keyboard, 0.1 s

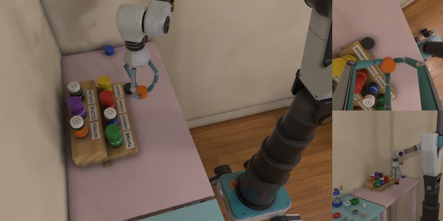R -91 713 652, 1 100 0, 71 -1 -71, 38, tips 0 -23 197, 23 14 199, -23 14 199. Base. Camera 796, 0 79 62, 100 0 0

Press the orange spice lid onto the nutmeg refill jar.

> a15 r9 s13 z12
